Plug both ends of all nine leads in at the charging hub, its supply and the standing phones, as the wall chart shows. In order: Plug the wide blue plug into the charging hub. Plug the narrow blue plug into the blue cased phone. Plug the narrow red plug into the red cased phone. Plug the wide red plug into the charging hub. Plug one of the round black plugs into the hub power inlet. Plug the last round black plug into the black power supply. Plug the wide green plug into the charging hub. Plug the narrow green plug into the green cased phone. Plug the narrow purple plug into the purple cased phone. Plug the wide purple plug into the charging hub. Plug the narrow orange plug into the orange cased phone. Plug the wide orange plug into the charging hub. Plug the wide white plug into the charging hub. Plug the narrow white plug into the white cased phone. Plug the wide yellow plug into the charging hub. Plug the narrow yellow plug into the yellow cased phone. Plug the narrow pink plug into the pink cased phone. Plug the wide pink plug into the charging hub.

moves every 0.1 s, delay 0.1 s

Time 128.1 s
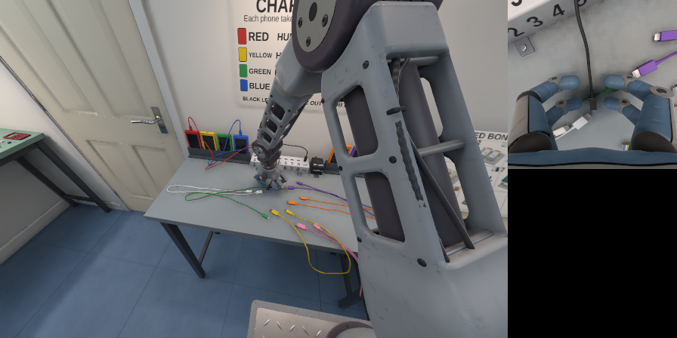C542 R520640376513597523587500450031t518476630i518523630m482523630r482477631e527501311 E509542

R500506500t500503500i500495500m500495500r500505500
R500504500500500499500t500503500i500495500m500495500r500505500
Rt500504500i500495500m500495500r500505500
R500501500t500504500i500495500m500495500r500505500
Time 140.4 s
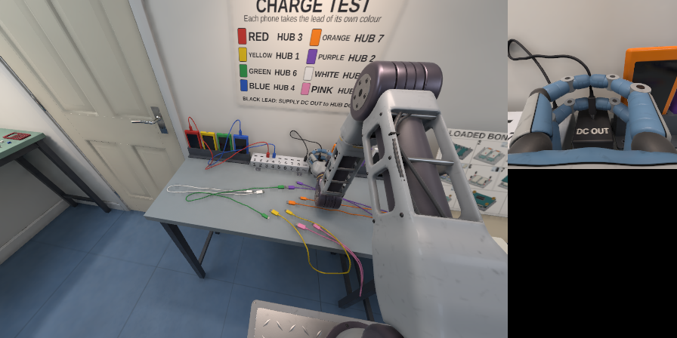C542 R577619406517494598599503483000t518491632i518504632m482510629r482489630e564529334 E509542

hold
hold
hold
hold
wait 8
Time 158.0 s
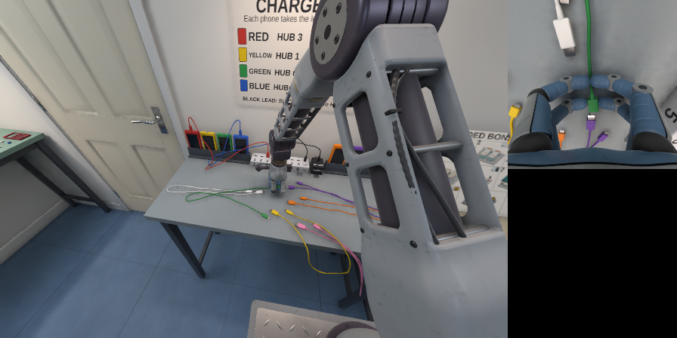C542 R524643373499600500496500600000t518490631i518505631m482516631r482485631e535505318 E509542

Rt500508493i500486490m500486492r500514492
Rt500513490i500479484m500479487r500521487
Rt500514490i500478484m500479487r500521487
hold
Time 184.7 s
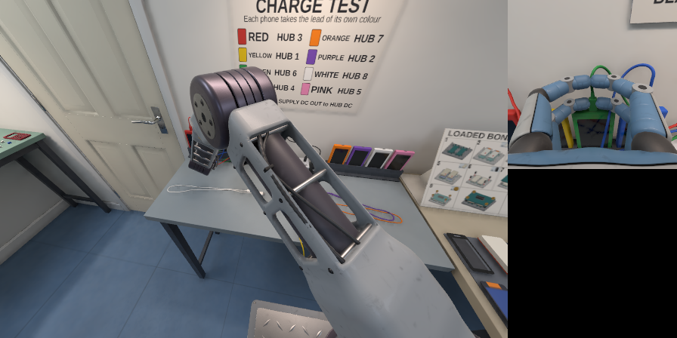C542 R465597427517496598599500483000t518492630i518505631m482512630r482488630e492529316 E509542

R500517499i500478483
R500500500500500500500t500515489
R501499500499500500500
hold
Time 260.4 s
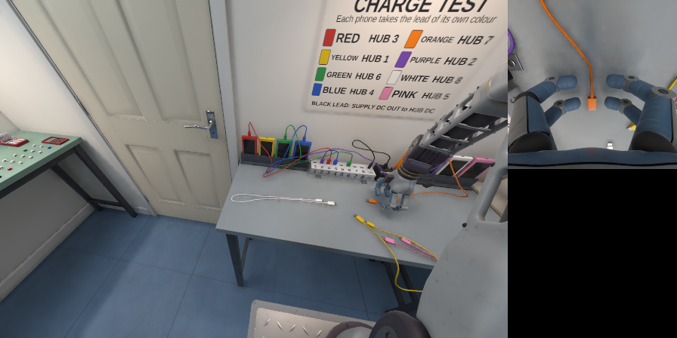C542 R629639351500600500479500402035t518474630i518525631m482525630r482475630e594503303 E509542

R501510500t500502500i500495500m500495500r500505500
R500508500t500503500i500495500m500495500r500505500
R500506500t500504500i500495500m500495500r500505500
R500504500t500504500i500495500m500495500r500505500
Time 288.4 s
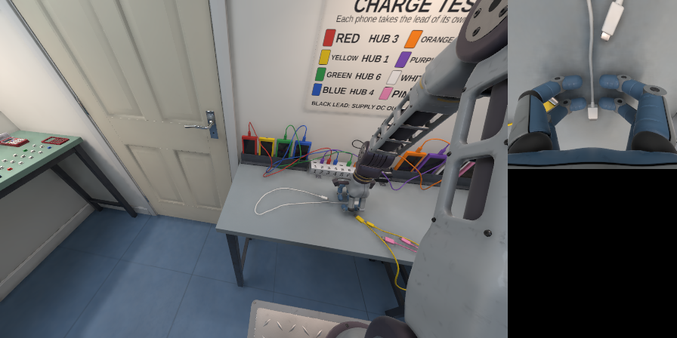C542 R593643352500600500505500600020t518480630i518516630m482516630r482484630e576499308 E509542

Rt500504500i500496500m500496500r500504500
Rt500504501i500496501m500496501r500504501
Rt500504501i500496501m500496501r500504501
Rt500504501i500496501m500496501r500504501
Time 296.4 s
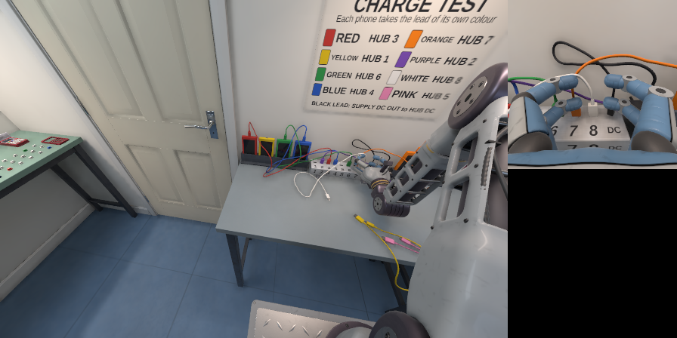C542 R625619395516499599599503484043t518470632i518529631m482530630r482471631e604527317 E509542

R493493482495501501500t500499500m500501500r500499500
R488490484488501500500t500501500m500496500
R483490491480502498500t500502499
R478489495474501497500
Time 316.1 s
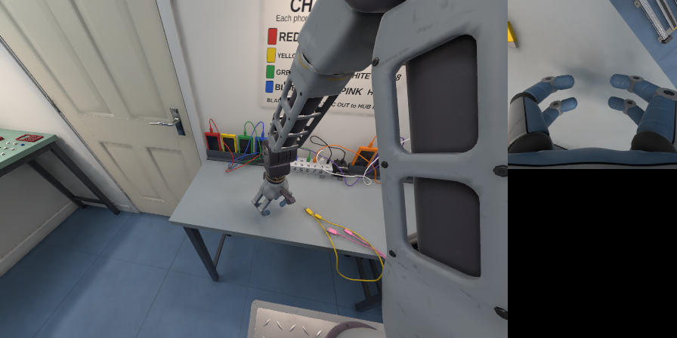C542 R517632341500600500416500446046t519469631i518531630m482531630r482469630e528488297 E509542

B499434500
B499440500
B499447500
B498457499
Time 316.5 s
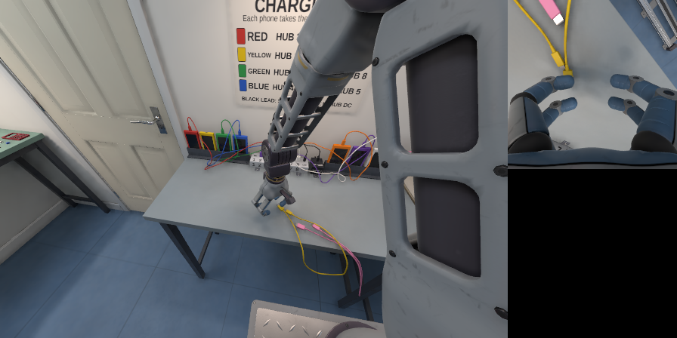C542 R517632341500600500416500446046t519469631i518531630m482531630r482469630e529488297 E509542

B499467499
B500478500
B500489500
hold
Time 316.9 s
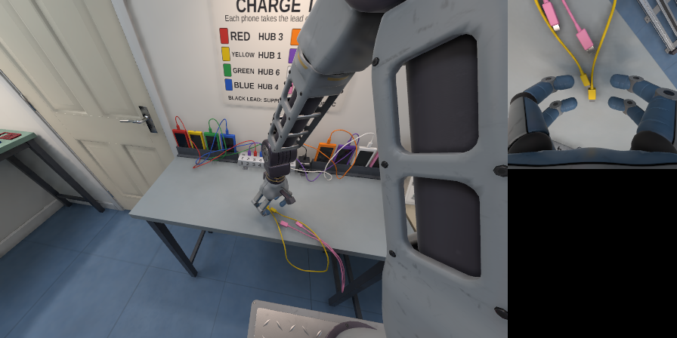C542 R517632341500600500416500446046t519469631i518531630m482531630r482469630e531488296 E509542

hold
hold
hold
R498502502495500497500t500503500i500499500m500499500r500501500
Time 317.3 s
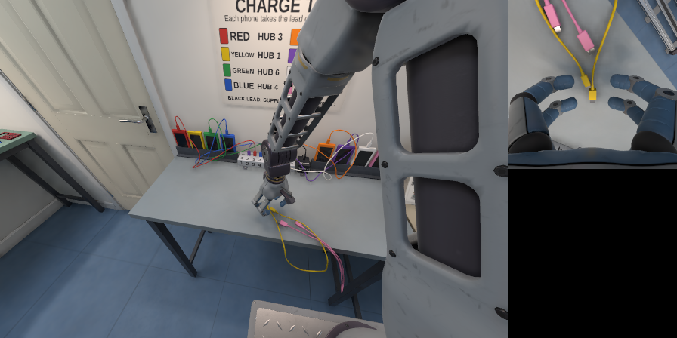C542 R517632341500600500416500446046t519469631i518531630m482531630r482469630e531488296 E509542

R496504505491500494500t500506500i500496500m500496500r500504500
R495507508487501491500t500509500i500492500m500492500r500508500
R495507507486501490500i500490500m500490500r500510500
R495509507486501491500t500502500i500495500m500495500r500505500
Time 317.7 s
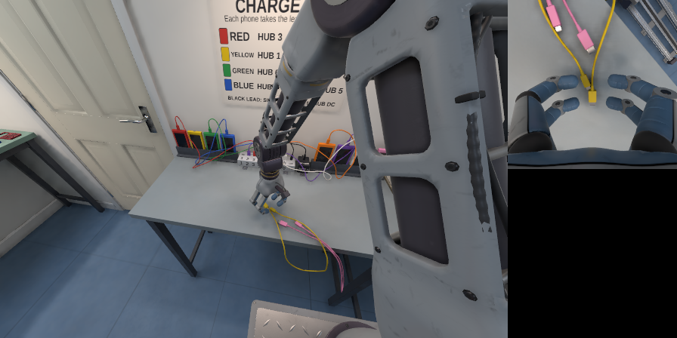C542 R516634343509599487416500446034t519476631i518527630m482526630r482474630e528492301 E509542

R496509505489500493500t500501500i500495500m500495500r500505500
R497511504493500496500i500496500m500497500r500503500
R498511502496500498500t500501500r500503500
R499511501t500503500
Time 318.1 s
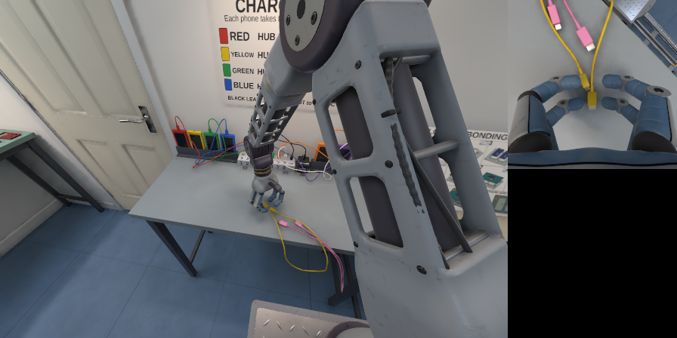C542 R515637344517595473416500446026t519478631i518520630m482520630r482480630e523500309 E509542

R500510500t500501499i500497499m500497499r500503499
R501508500t500506497i500490496m500489496r500510496
R501505500t500501500i500500501m500500501r500500501
R500503500i500502501m500502501r500498501
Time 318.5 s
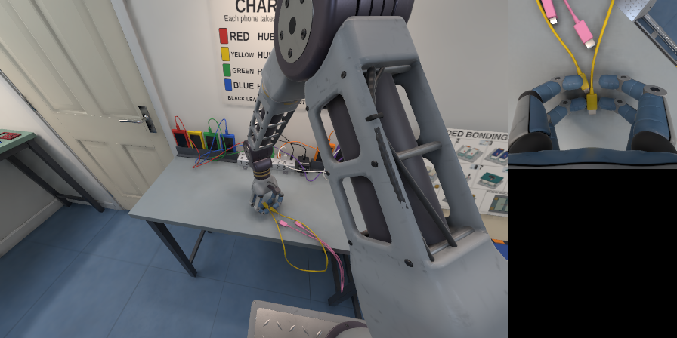C542 R515641344517595472416500446016t519482629i518514629m482515629r482485629e522503312 E509542

R500503500m500505502r500495502
R500502500m500503501
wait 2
Rt500505500i500497500m500498501r500502501
R500501500500500499500t500506500i500495500m500496501r500504501
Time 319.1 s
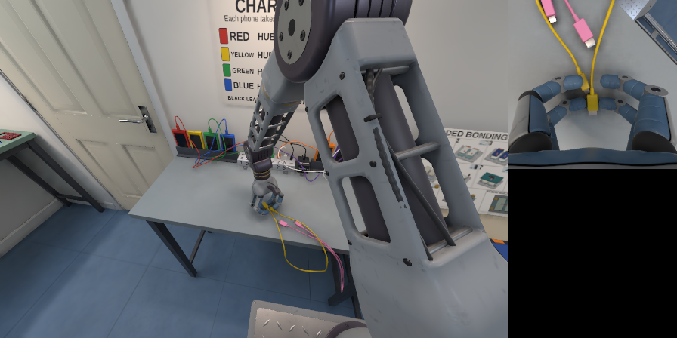C542 R515642344517595473416500446021t519481631i518518630m482517630r482482630e522504313 E509542

hold
Rt500504500i500495500m500496501r500504501
Rt500503500i500495500m500501500r500500501
Rt500503500i500495500m500501500r500499500
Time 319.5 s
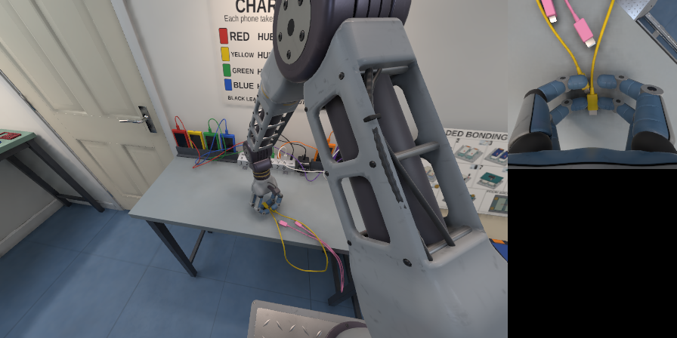C542 R515641345518595473416500446011t519487631i518514630m482515630r482485630e522504313 E509542

Rt500503500i500495500m500501500
Rt500503500i500495500
Rt500504500i500495500
Ri500496500
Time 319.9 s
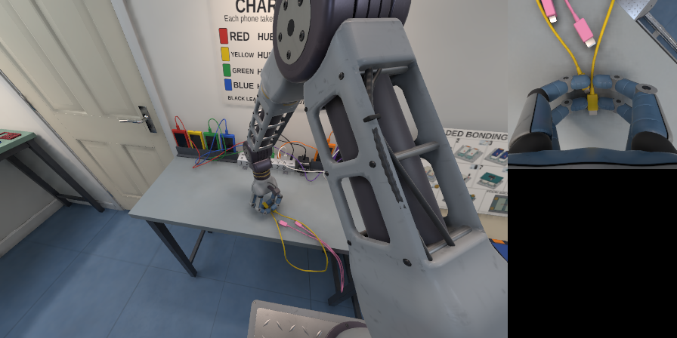C542 R515641345518595473416500446001t519491631i518508631m482515630r482485630e522504313 E509542

Rt500504500
Rt500499499i500498499m500499500r500501500
Rt500500498i500496497m500498499r500503499
Rt500500498
Rt500502499i500496498m500497500
Rm500497500
Ri500497499
hold
hold
hold
hold
hold
hold
hold
hold
hold
hold
hold
Ri500498499
Rt500501499
hold
Ri500498498
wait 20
R498500500
R495500501
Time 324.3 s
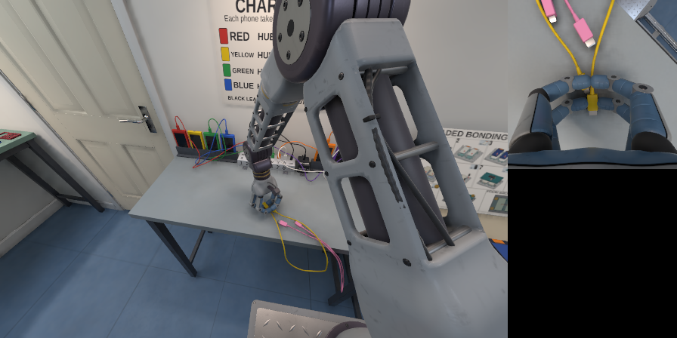C542 R515642344518595473416500446000t519492630i518505630m482514630r482485630e522504313 E509542

R490499502
R486499503
R482499503
R480499504
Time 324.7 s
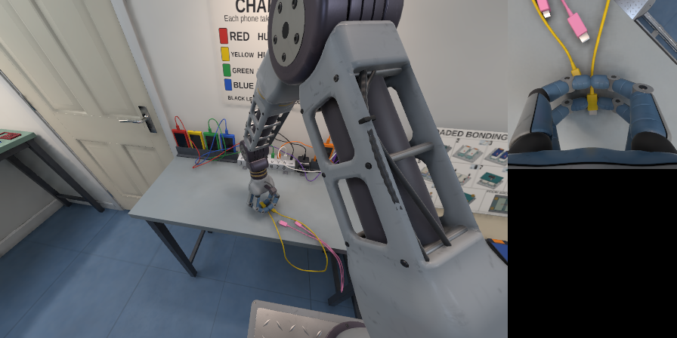C542 R511641345518595473416500447000t519492630i518505630m482514630r482485630e520505313 E509542

R479499504
R480499504
R482500503t500502499
R484500503
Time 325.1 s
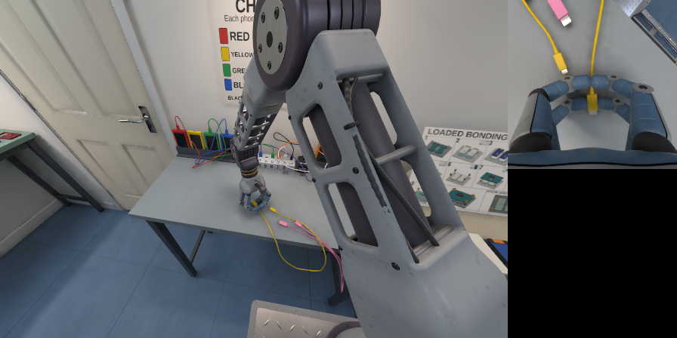C542 R503641347518595473416501446000t519492630i518505630m482514630r482485630e515506312 E509542

R487501503
R492501502
R496501501
hold
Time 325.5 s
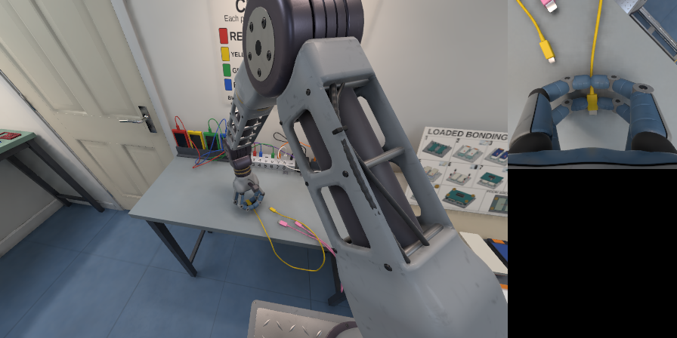C542 R498641348518594473416500446000t519492630i518505630m482514630r482485630e513508313 E509542

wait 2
Rt500501499i500498499
Rt500495500i500505500m500502499r500498500
R500499500t500485502i500517501m500510500r500490501
Rt500479501i500525501m500516500r500485501
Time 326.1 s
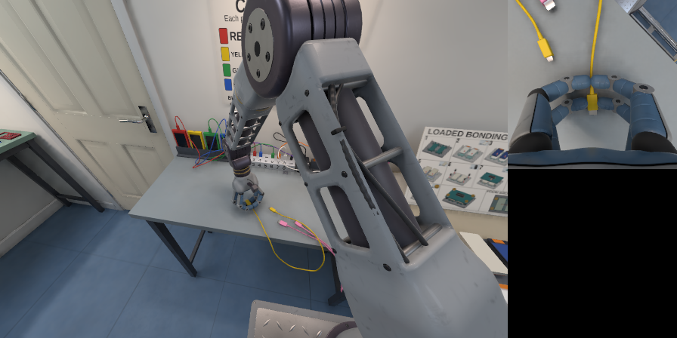C542 R497641348518595473416500446001t519490630i518507630m482515630r482484630e512508313 E509542

Rt500482501r500486501
Rr500491500
hold
R500499500
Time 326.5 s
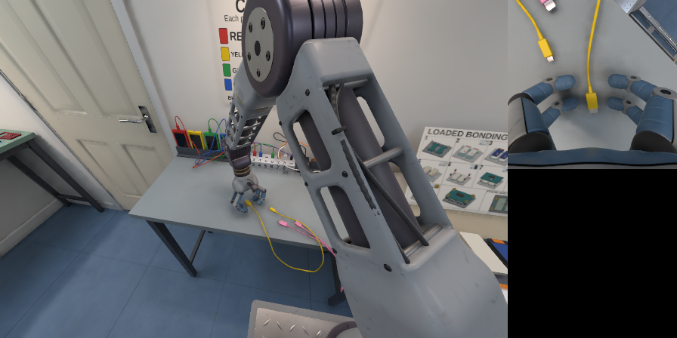C542 R497641348518595473416500446044t519470631i518529631m482530630r482470631e512508312 E509542

R500497500t500500499m500501500
R500493500
R501489499501500501500
R502489497504500503500
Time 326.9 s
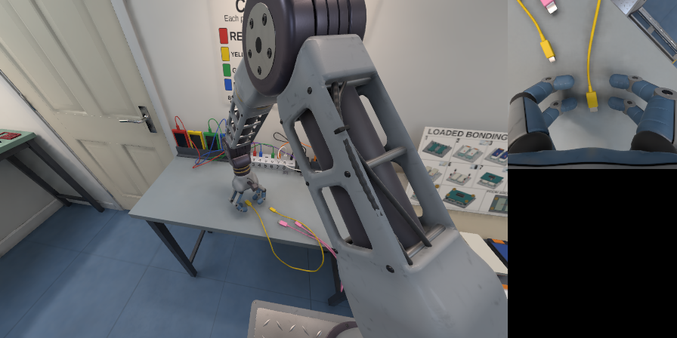C542 R497639348518595473416500446045t519469630i518530631m482531630r482469631e513507312 E509542

R503491495508500505500
R505492493513500508500
R506490491516500510500
R506490491515500510500
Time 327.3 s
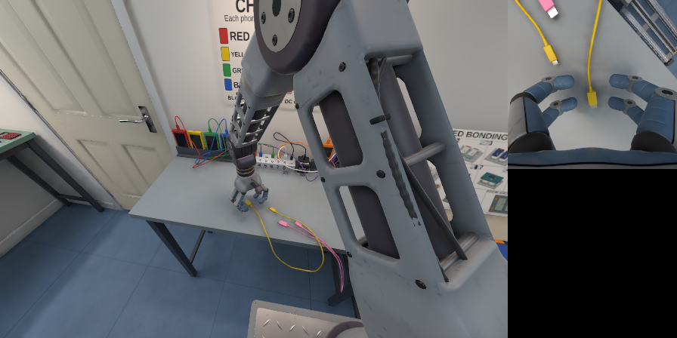C542 R499636346509599486416500446045t519469630i518530631m482531630r482469631e516500306 E509542

R504493493512500508500
R503497496507500504500
hold
hold
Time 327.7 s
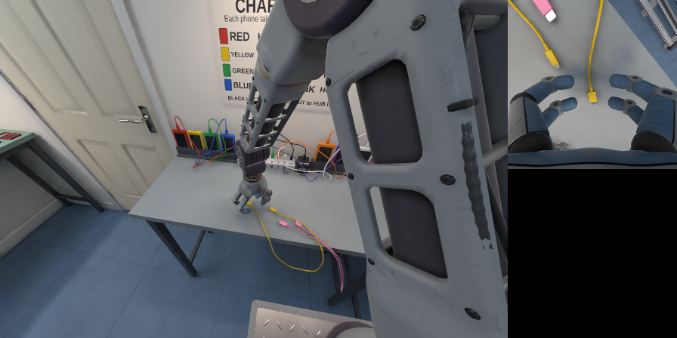C542 R500633344501600500416500446045t519469630i518530631m482531630r482469631e521491298 E509542

hold
R501505500500498500500t500505500i500496500m500497500r500504500
R502510500500495501500t500506500i500495500m500495500r500505500
R503513501500493501500t500506500i500495500r500505500
R503512500500493500500i500495500m500495500r500505500
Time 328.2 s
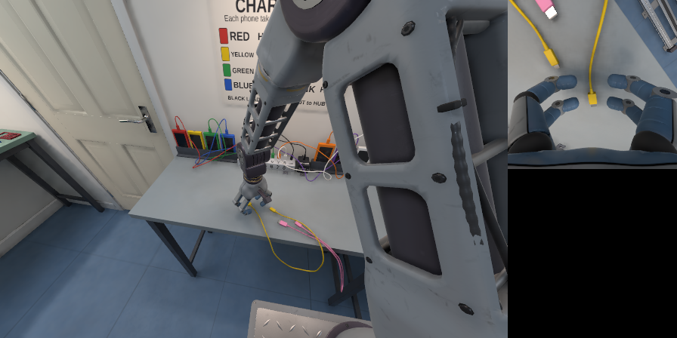C542 R500636344500600500418500443037t519474630i518527631m482528630r482472631e521492299 E509542

R503512500500494500500t500502500i500495500m500495500r500505500
R502511500500495500500i500495500m500495500r500505500
R502511501500497500500t500502500i500495500m500495500r500505500
R501510500500498500500t500503500i500495500m500495500r500505500
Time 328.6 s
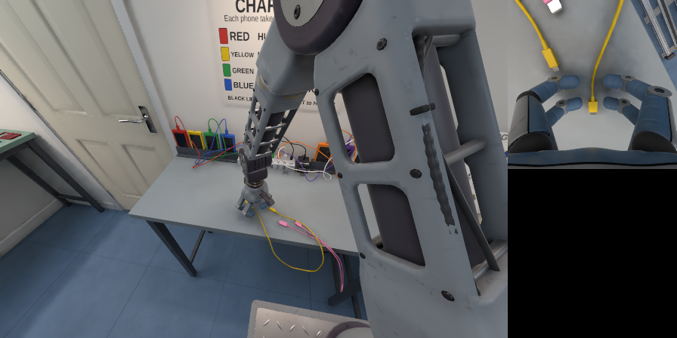C542 R502641344500600500423500436028t519477630i518521631m482522630r482479631e520496303 E509542

R501508500t500503500i500495500m500495500r500505500
R500506500t500504500i500495500m500495500r500505500
R500504500t500504500i500495500m500495500r500505500
R500503500t500504500i500495500m500495500r500505500
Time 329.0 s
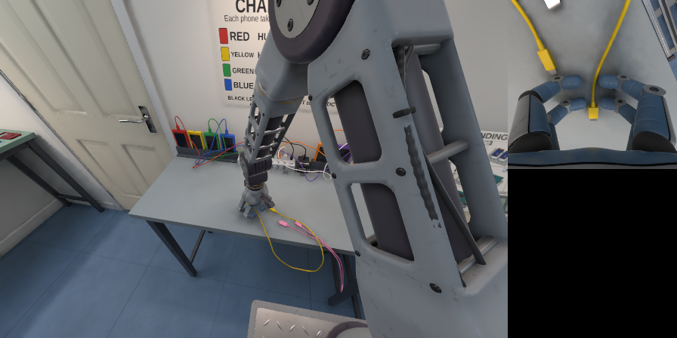C542 R502643344500600500424500436020t519480630i518516631m482517630r482483630e520497304 E509542

Rt500504500i500495500m500495500r500505500
Rt500504500i500495500m500495500r500505500
Rt500504501i500496501m500496501r500504501
Rt500504501i500496501m500496501r500504501
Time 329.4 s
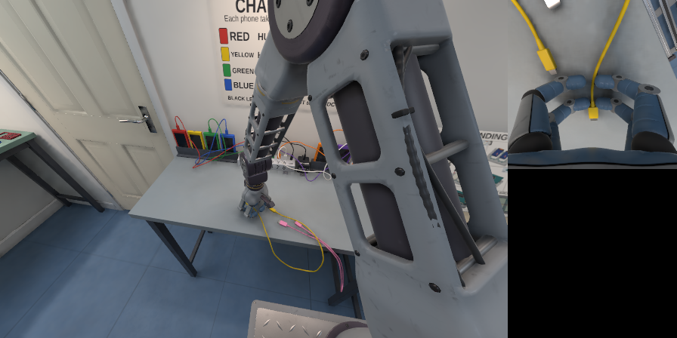C542 R502643344500600500424500436009t519485630i518510630m482511630r482489630e520497305 E509542

Rt500504501i500496501m500496501r500504501
Rt500504500i500495500m500495500r500502500
Rt500504500i500495500m500499500r500499500
Rt500505500i500495500
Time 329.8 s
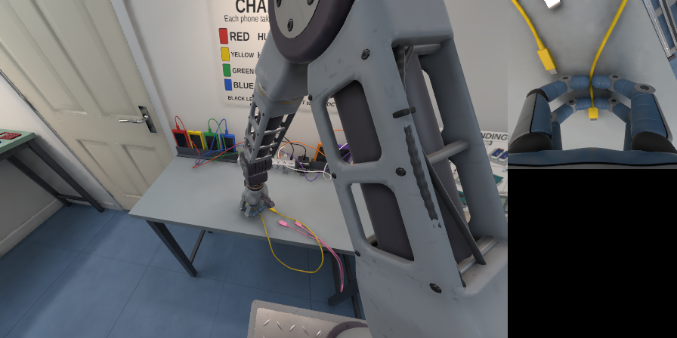C542 R502643344500600500424500436000t519490631i518506631m482509631r482491631e520497304 E509542

Ri500495500
Rt500505500i500497500
Rt500505496i500491494m500492495r500509495
Rt500510492i500483488m500484489r500517489
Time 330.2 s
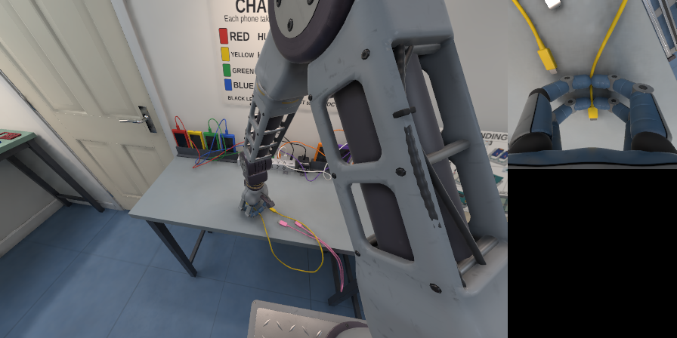C542 R502643344500600500424500436000t519491631i518506632m482509631r482490631e520497304 E509542

Rt500513490i500479484m500480486r500520486
Rt500511493i500483489m500485490r500515490
Rt500508496i500487493m500489494r500511494
Rt500505498i500491496m500493497r500507497
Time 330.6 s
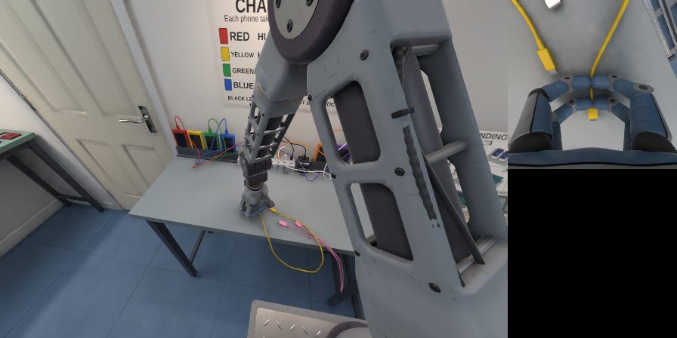C542 R502643344500600500424500435000t519491630i518506630m482507630r482492630e520497305 E509542

R500501500t500504498i500494497m500495498r500505498
R500492504502498500500
R500482510504494499500
R500475519505484494500
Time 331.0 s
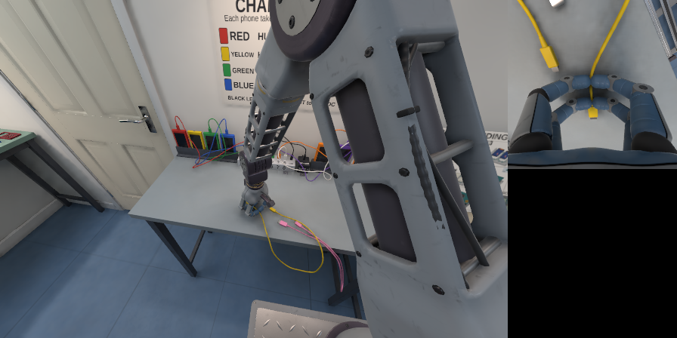C542 R502641345500600501425501434000t519491631i518506631m482507631r482491631e520496304 E509542

R499474528506475488500
R498474536507470483500
R496473541508470481500
R495474545509472479500
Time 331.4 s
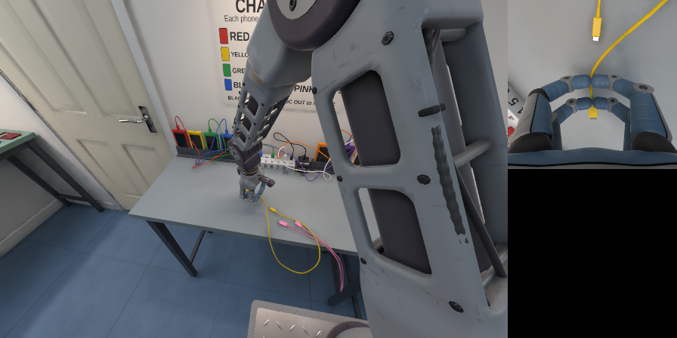C542 R502631357515598512453518413000t519491631i518506631m482507631r482491631e519494300 E509542

R493476546510473478500
R492478548510474476500
R491479548511476475500
R490480547512477474500
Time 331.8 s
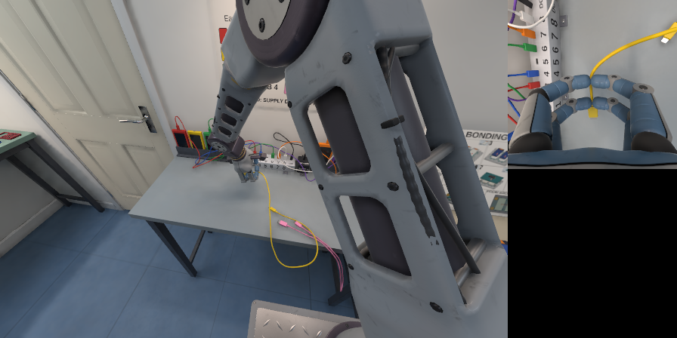C542 R500621377535588533497537407000t519491631i518506631m482507631r482491631e513497300 E509542

R489482546513478473500
R488486544513479472500
R487488541514479472500
R487491538514479472500
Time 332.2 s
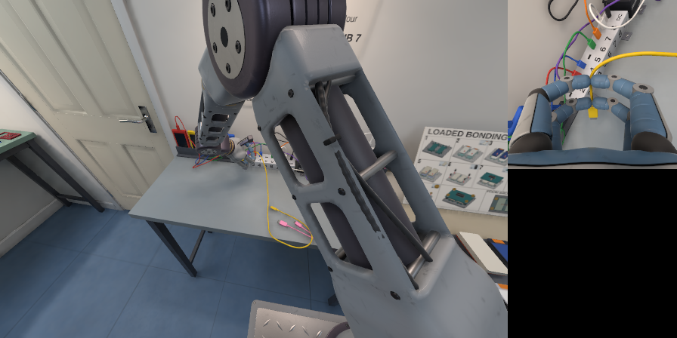C542 R496613396549564559539544419000t519491631i518506631m482507631r482491631e504505304 E509542

R488493534514480472500
R489497530513480472500
R489499526514480472500
R491504523514479472500
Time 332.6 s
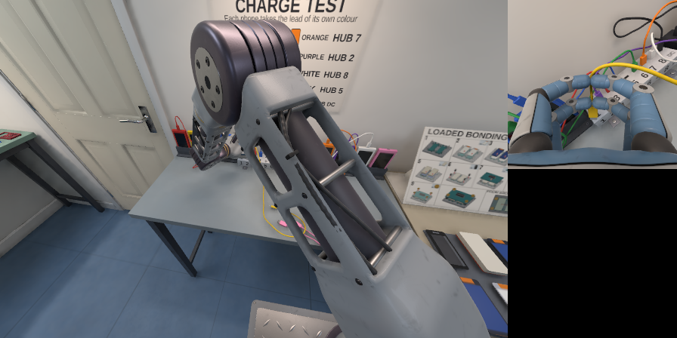C542 R491609410548532582575534443000t519491631i518506631m482507631r482491631e497516310 E509542

R492507519513479473500
R495509515512480477500
R497509510510483481500
R500509507508486486500
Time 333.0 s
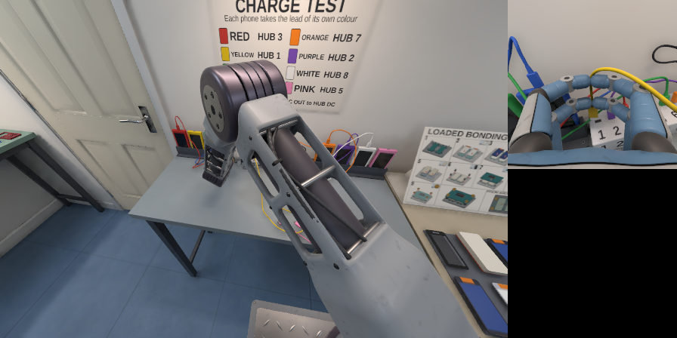C542 R487611418529503596595512471000t519491631i518506631m482507631r482491631e496527317 E509542

R500507504506490490500
R501506502
R500504501501498498500
R500503501
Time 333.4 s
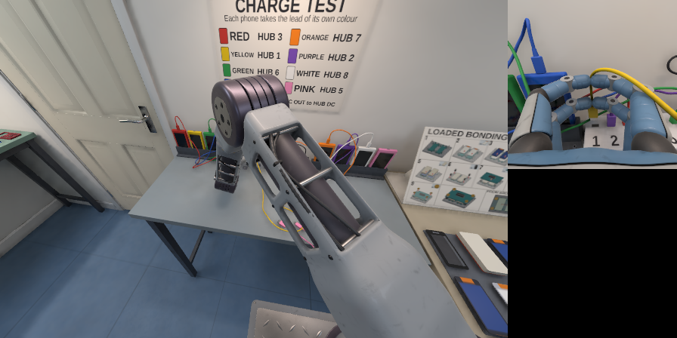C542 R487613420517494598598502483000t519491631i518506631m482507631r482491631e498533322 E509542

R501503500
R500502500
R500502500
hold
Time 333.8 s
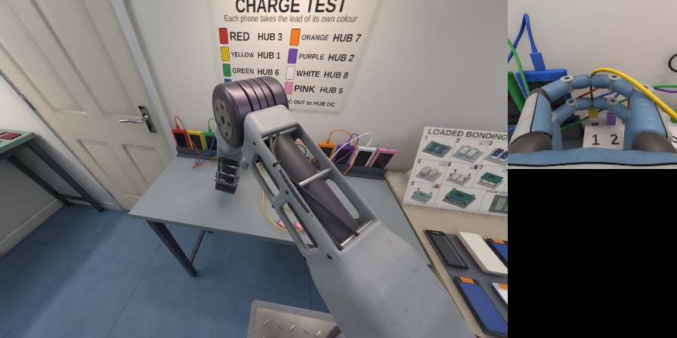C542 R487614420517494598599502483000t519491631i518506631m482507631r482491631e498534322 E509542

hold
hold
hold
hold
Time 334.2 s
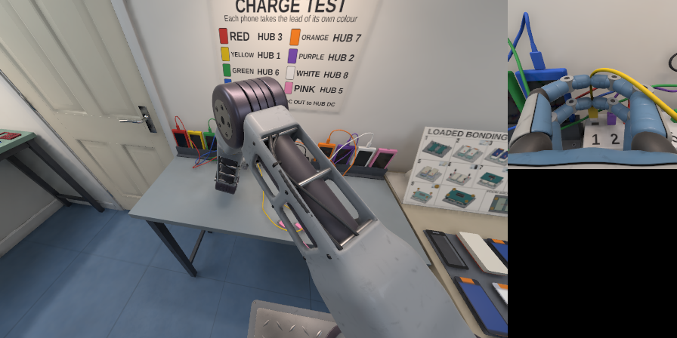C542 R487614420517494598599502483000t519491631i518506631m482507631r482491631e498534322 E509542

hold
hold
hold
hold
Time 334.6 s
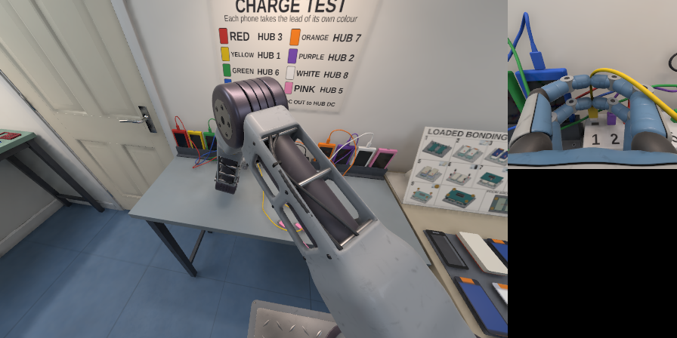C542 R487614420517494598599502483000t519491631i518506631m482507631r482491631e498534322 E509542

hold
hold
hold
hold
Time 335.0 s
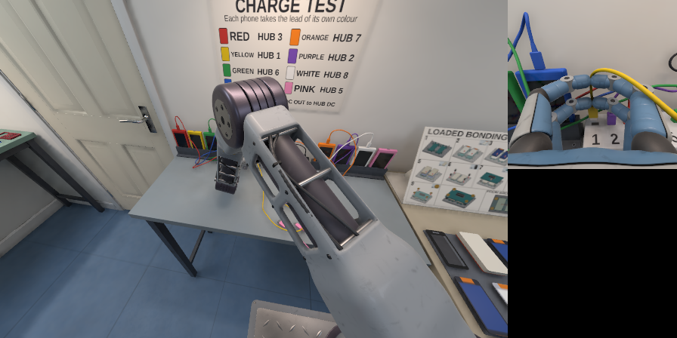C542 R487614420517494598599502483000t519491631i518506631m482507631r482491631e498534322 E509542

R501501500
R501502502498500501500
R502504503497499501500
R502504504496499501500
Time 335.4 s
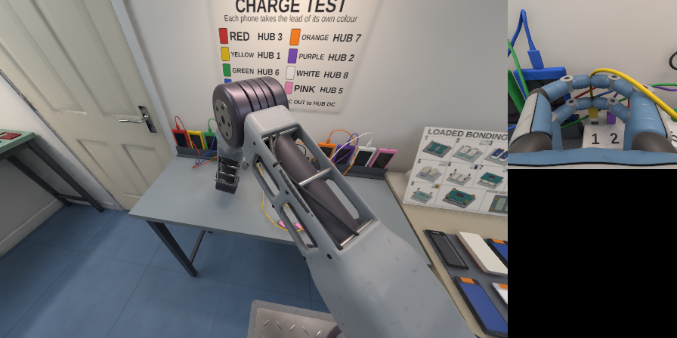C542 R487615420517496598599503483000t519491631i518506631m482507631r482491631e498534322 E509542

R503504504496499501500
R502504503497499501500
R501505502
R500507501
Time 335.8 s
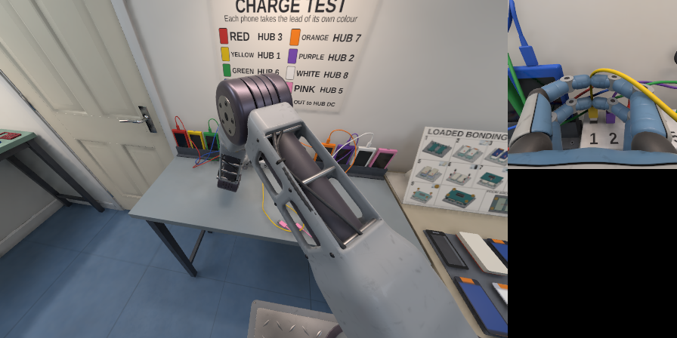C542 R488617422515500599599503485000t519491631i518506631m482507631r482491631e499532323 E509542

R500507501
R500507501
R500508501
R500509500
